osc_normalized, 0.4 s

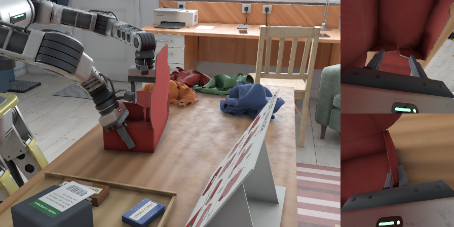R 440 -90 28, 49 -7 -87, -13 -99 1, 8. L 465 143 84, -1 0 -100, -99 17 1, 68. Base. Camera 579 -1168 534, -2 93 -35, 100 2 1

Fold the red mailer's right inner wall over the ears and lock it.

[-0.003, 0.003, -0.047, -0.008, 0.009, -0.010, 0.84, 0.000, 0.000, 0.000, 0.000, 0.000, 0.000, -0.26, 0.000, 0.000, 0.000]
